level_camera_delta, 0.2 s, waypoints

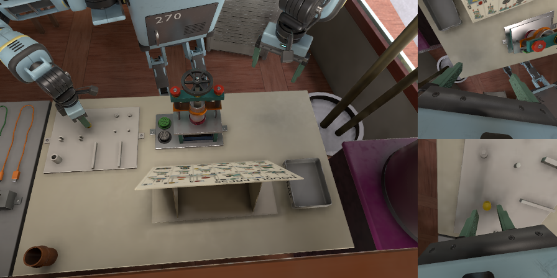R -425 816 473, 0 100 0, 57 -1 -82, 41. L 203 541 484, 0 100 0, -90 0 43, 106. Base. Camera 866, 3 90 44, 100 -4 0

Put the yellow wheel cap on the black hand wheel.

R500501500500500500499 L534502502499500499500 B500500500
